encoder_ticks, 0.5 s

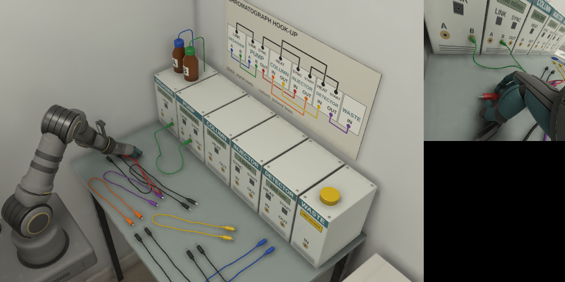R joints -13 37 31 115 84 -51 -6, 479 223 3, 36 31 -88, 64 -77 -1, 14, tips 19 21 91, 14 58 91, 5 36 62. Torso joints 536. Base. Camera 21 -898 1163, 44 59 -68, 79 -61 -1
1901,2474,2400,3356,3007,1466,1977,14,19,21,91,14,58,91,5,36,62,536,0,0,2048

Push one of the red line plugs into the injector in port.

1975,2427,2373,3447,2718,1656,1993,16,8,19,91,14,58,91,5,36,62,536,0,0,2048
